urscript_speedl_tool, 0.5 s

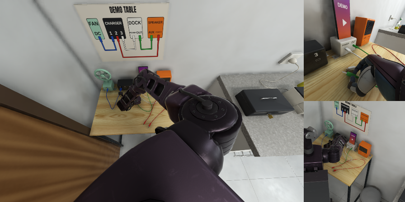R -131 699 421, -22 85 48, 92 1 40, 0, tips 15 28 90, 16 45 91, 5 37 53, -8 34 48, -18 34 43. Base. Head -42 60. Camera 1559, 0 87 49, 100 0 0

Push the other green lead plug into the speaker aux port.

speedl(in_tool([0.020, 0.107, -0.138, 0.45, -0.22, 0.77]), a=5)
rq_move(253)
set_thumb([0.002, 0.017, -0.012])
set_index([0.003, -0.014, -0.014])
set_middle([0.000, 0.000, 0.000])
set_ring([-0.001, 0.002, -0.001])
set_little([-0.001, 0.002, -0.001])
set_base([0.000, 0.000, 0.000])
set_head([0.00, 0.00])
